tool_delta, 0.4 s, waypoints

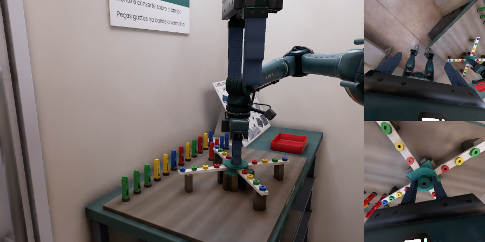R 152 290 773, -1 100 1, -11 1 -99, 39. L 82 25 398, 0 100 0, 1 0 100, 110. Base. Camera 387, 0 23 97, 100 1 0

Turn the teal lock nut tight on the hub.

R500500500500500502487 L500500500
